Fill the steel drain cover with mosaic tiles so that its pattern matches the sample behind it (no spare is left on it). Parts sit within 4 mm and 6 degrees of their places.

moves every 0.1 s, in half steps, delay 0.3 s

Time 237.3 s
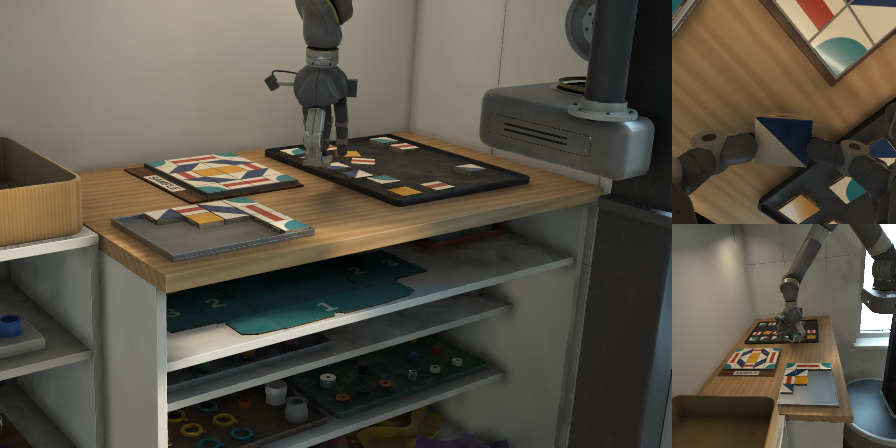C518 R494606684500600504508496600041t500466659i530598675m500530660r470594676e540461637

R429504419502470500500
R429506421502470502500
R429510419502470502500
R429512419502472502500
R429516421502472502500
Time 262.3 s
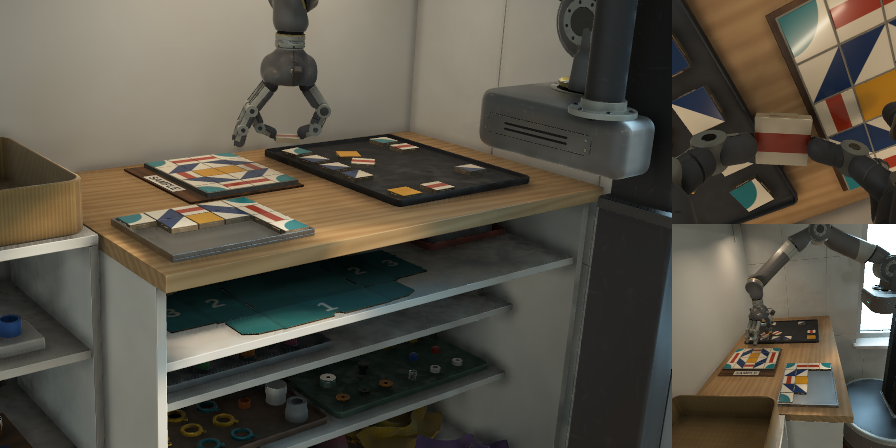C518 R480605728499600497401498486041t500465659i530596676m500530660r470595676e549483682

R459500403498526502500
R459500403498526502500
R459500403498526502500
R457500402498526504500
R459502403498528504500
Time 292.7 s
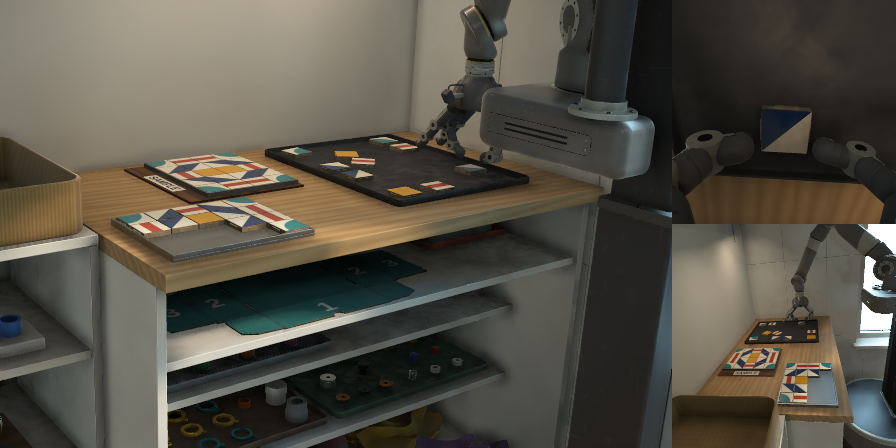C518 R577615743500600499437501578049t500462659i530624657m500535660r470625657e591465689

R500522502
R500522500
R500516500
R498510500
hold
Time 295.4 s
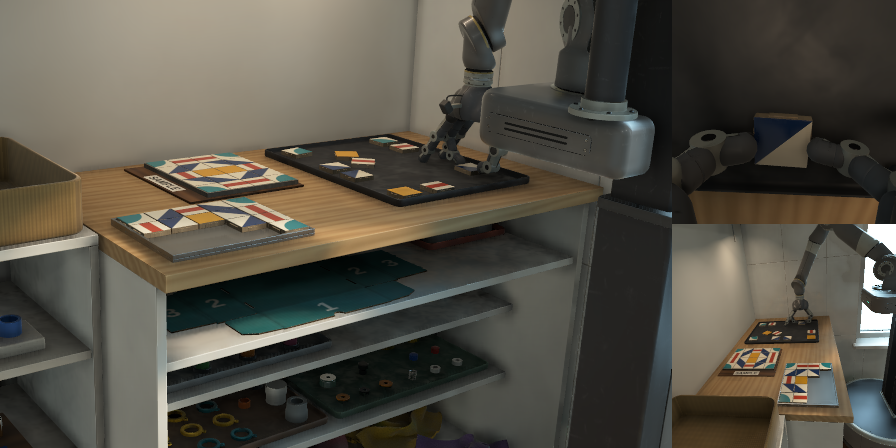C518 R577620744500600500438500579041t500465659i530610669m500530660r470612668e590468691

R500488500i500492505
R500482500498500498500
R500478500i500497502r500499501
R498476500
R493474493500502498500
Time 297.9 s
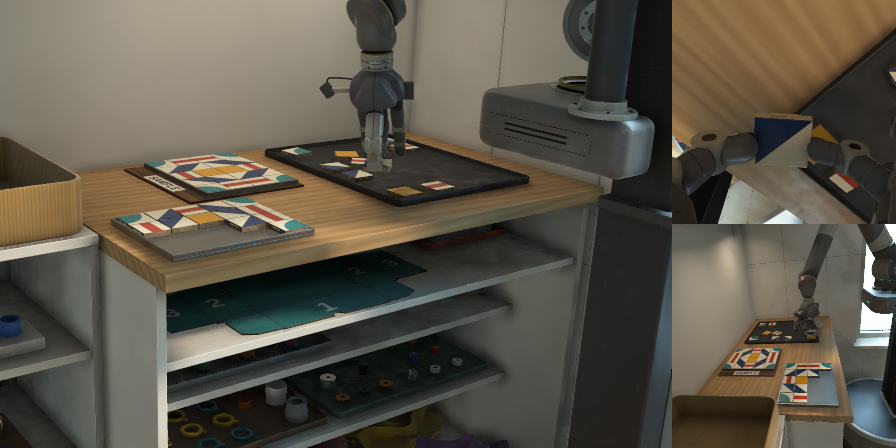C518 R522605676508600503520496598041t500465659i530600675m500530660r470608670e551452636

R435506418500530498500
R435510418500530498500
R433512420500530498500
R433514420500530498500
R435518420500528498500
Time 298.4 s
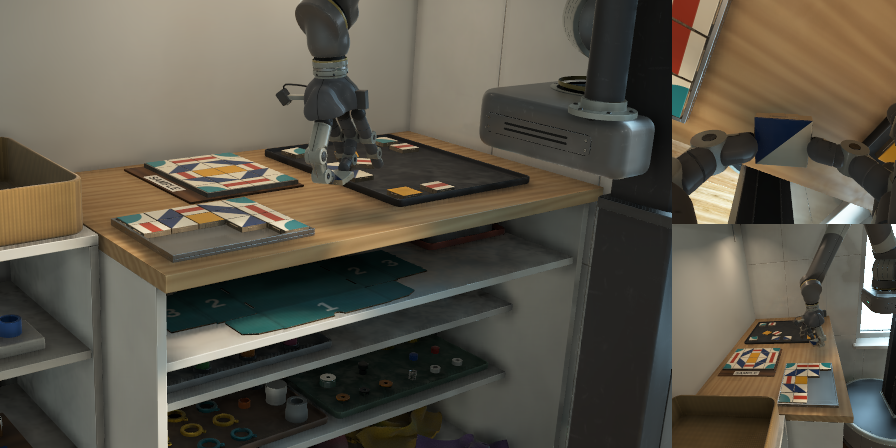C518 R503606654511599501548494588041t500465659i530600675m500530660r470608670e542457620

R438520426500526498500
R445520435498524498500
R456518446498520500500
R466518460500516500500
R479514473500510500500
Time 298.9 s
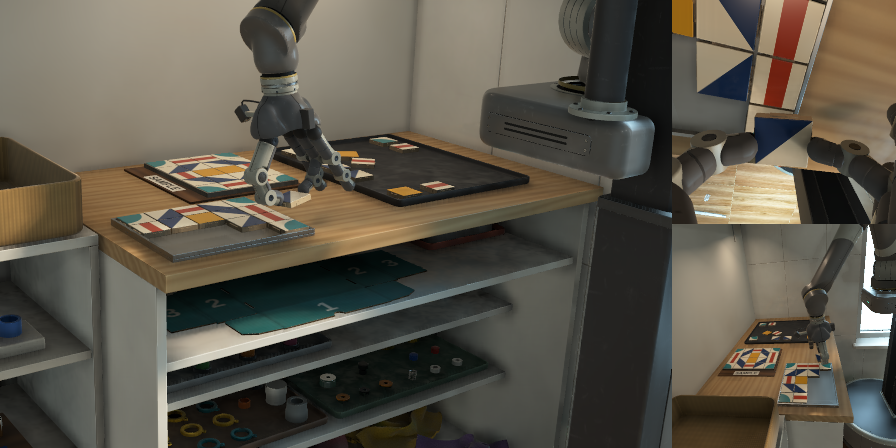C518 R485611632514599499570491571041t500465659i530600675m500530660r470608670e532467607

R488512484498506502500
R493508493
R498504498
R500502498500500500500
R500500500
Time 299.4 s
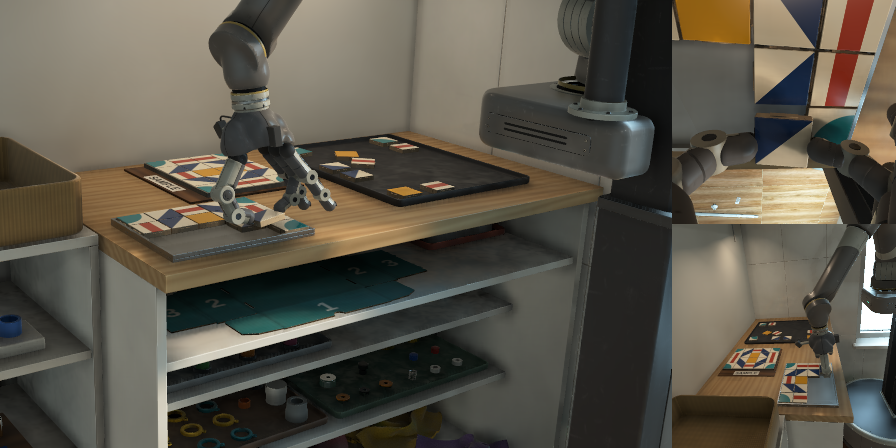C518 R478615623514599496578491562041t500466659i530600675m500530660r470608670e529472604

hold
hold
R500504502
R500508502500500502500
R500510502
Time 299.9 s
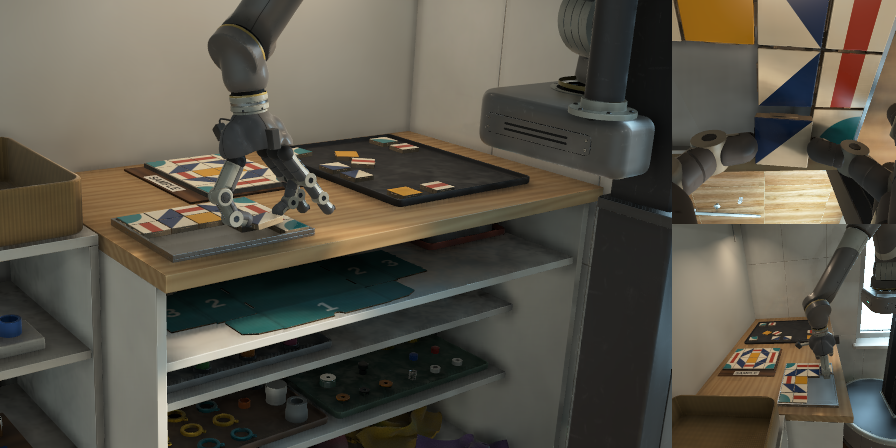C518 R478616623514599496578491562041t500466659i530600675m500530660r470608670e529473604

R500510500
R500510500
R500508500
hold
R500500502502500500500
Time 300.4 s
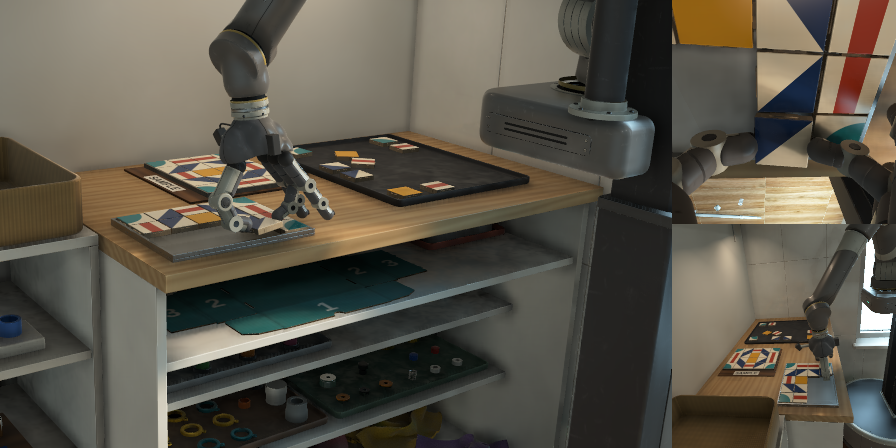C518 R478619624514599496578492562041t500465659i530600675m500530660r470608670e528474604

R500500502505500505500
R500502500509500509500
R500502500513500510500
R500502500511500507500
R502500502507500505500
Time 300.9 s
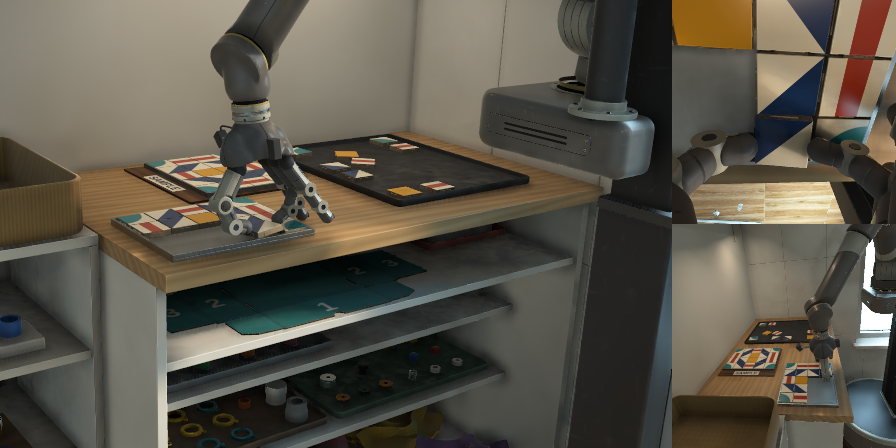C518 R478619624510599500578492562041t500465659i530600675m500530660r470608670e528474601

hold
hold
R502500502
hold
hold
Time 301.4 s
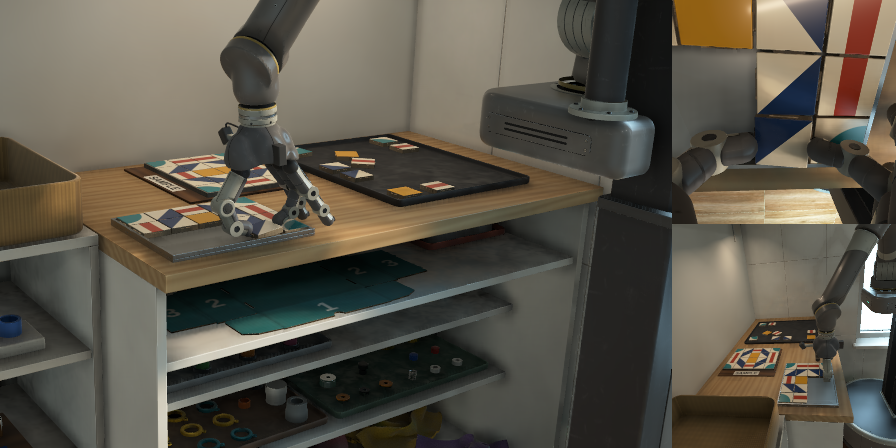C518 R478620624506600506578492562041t500466659i530600675m500530660r470608670e530473597

Rt500507497i500499500m500491497
Rt500502499m500497499
Rt500499500i500501500m500501500
Rt500498500i500501500m500502500
Rt500496500m500504500
Ri500509495m500504500r500506496
Rt500498500i500511493r500508495
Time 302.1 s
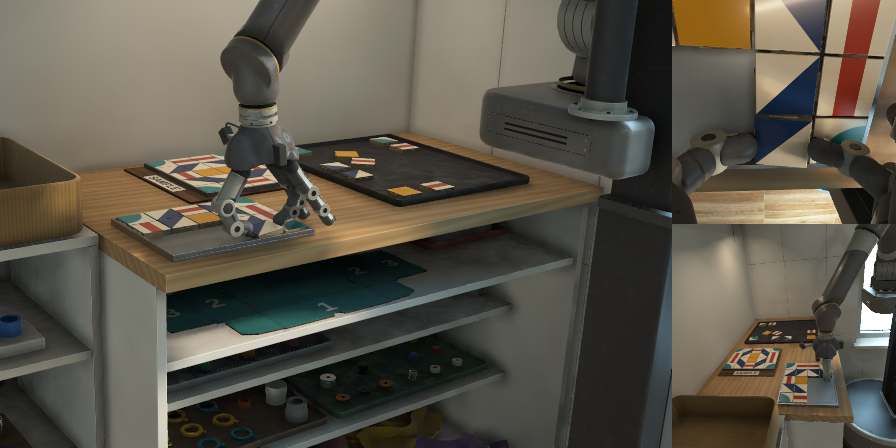C518 R478620624506600506578491561042t500465659i530600675m500531660r470608670e530473597

R502498500m500502500
R502494500
R500488500i500507495r500505496
R500484502t500501500i500510493
R503478508i500511492r500505496
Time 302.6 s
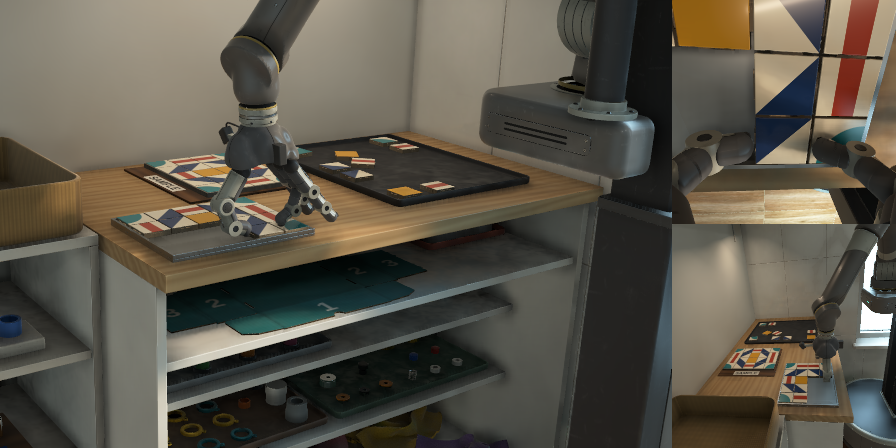C518 R478619624506600506578491561049t500462659i530610668m500535660r470613666e530472597

R506474521500502500500i500508493r500505496
R509472541498504502500r500505496
R515474562498506502500i500504496r500505496
R522476587500510500500i500503497r500505495
R526478604500510500500i500503497r500505496
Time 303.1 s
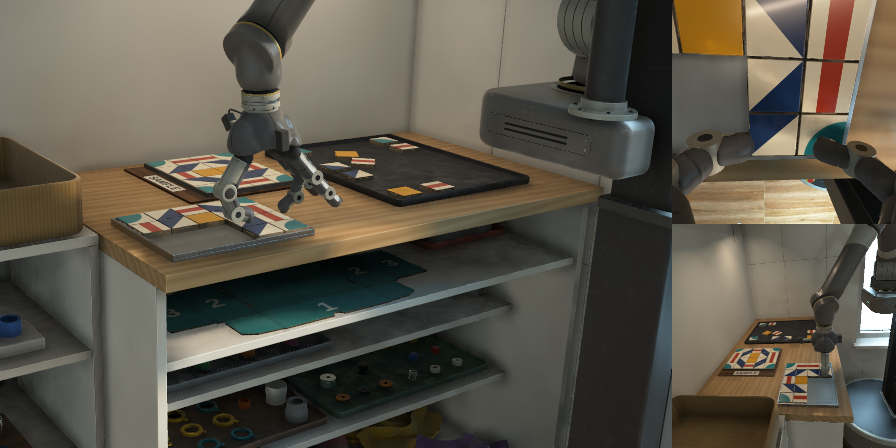C518 R479613629506600505579492560049t500463659i530620661m500535660r470619662e533468600

R527482610498510502500r500505496
R529486612498510502500i500503497
R527488612500510502500i500507494r500502498
R525492610500510502500t500500499r500501499
R527496610500512502500i500508493
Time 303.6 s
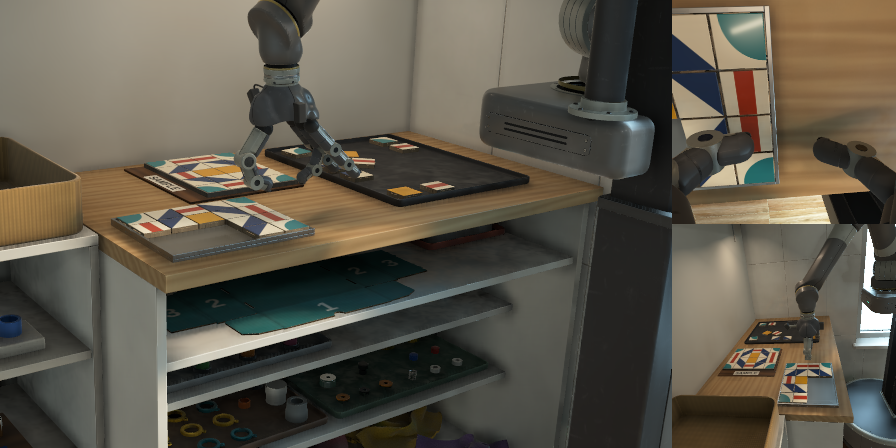C518 R487608657505600503585494553049t500463659i530618663m500535660r470624658e535464616

R527498612500512502500i500503497
R527498612500510502500
R527498610500510502500
R527498610500510502500
R527498610500510502500
